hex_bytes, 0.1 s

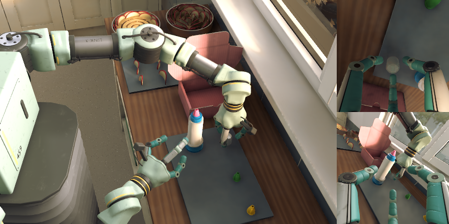R 28 931 702, 59 6 81, 81 0 -59, 76, tips 0 -46 147, 40 23 147, -39 23 147. L 200 1038 826, 1 100 0, -41 0 -91, 51, tips 0 33 147, 29 -17 147, -29 -16 147. Base. Camera 1839, 0 74 67, 100 -1 0

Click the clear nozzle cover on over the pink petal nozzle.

8067F87FC80080080076E8008008008008008008008008007FA8038088037F77FFA52800800800800800800800800800800800800
